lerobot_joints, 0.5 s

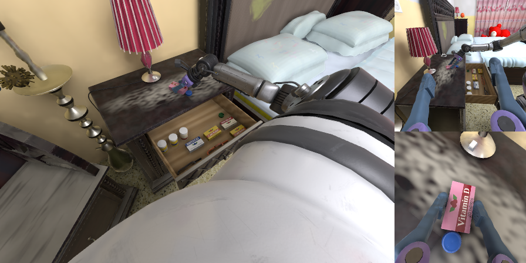R joints 17 52 -17 91 -121 50 -7, 590 -432 179, 68 20 -71, 28 -96 1, 45. L joints 50 20 -22 82 114 -80 137, 546 70 458, -10 -99 -7, -97 8 23, 100. Torso joints 73. Camera 91 -52 648, 41 -42 -81, -72 -70 0
{"right_j1.pos": 17.4, "right_j2.pos": 52.1, "right_j3.pos": -16.6, "right_j4.pos": 90.8, "right_j5.pos": -121.1, "right_j6.pos": 49.8, "right_j7.pos": -7.4, "right_grip.pos": 45, "left_j1.pos": 49.6, "left_j2.pos": 19.8, "left_j3.pos": -21.7, "left_j4.pos": 81.7, "left_j5.pos": 113.5, "left_j6.pos": -79.6, "left_j7.pos": 137.3, "left_grip.pos": 100, "t1.pos": 73.2}

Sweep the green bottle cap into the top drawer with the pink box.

{"right_j1.pos": -2.1, "right_j2.pos": 62.2, "right_j3.pos": -6.4, "right_j4.pos": 101.7, "right_j5.pos": -116.1, "right_j6.pos": 43.0, "right_j7.pos": -4.5, "right_grip.pos": 44, "left_j1.pos": 49.6, "left_j2.pos": 19.8, "left_j3.pos": -21.7, "left_j4.pos": 81.8, "left_j5.pos": 113.5, "left_j6.pos": -79.6, "left_j7.pos": 137.4, "left_grip.pos": 100, "t1.pos": 72.8}
